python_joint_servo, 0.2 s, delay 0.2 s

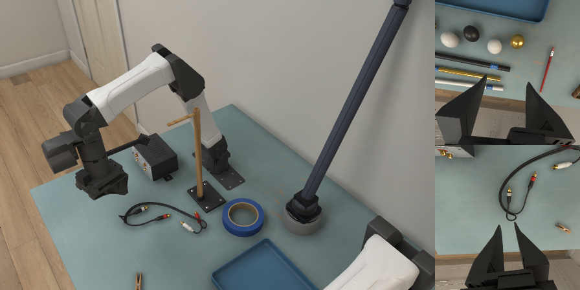R joints 1 18 86 76 86 -13, 370 -294 107, -1 7 -100, -23 97 7, 26. L joints 1 21 80 75 89 -1, 398 291 112, 5 -3 -100, 4 100 -2, 75. Camera 559 381 831, -44 -61 -66, -81 59 0
right.servo_j([0.011, 0.321, 1.506, 1.326, 1.499, -0.224])
right.gripper.move(0.026)
left.servo_j([0.016, 0.374, 1.405, 1.308, 1.546, -0.020])
left.gripper.move(0.075)

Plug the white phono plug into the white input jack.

right.servo_j([0.025, 0.204, 1.703, 1.267, 1.440, -0.632])
